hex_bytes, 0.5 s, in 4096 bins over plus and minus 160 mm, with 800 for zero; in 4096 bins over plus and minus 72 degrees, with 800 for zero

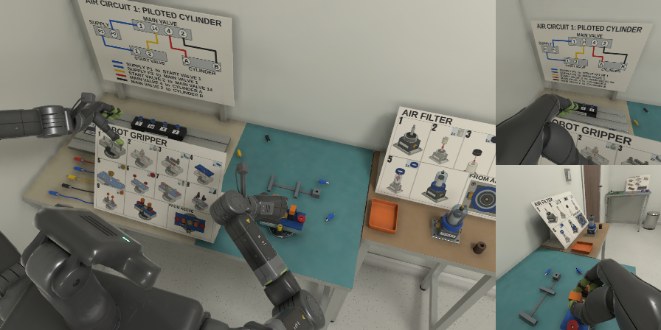R 80 1000 697, 11 74 66, 98 1 -17, 3, tips 15 35 124, 16 60 125, 7 45 65, -10 41 58, -22 41 53. L -358 836 825, 57 81 13, 23 0 -97, 96, tips 15 12 123, 21 -106 124, 4 -106 125, -13 -107 122, -28 -104 102. Base. Camera 1159, 0 77 64, 100 0 0

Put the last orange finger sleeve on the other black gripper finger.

79780F8B17957FC878FFB800800800800800800800800800800800800800800800806805800800800800000800800800800800800800800800800800800800800800800800800
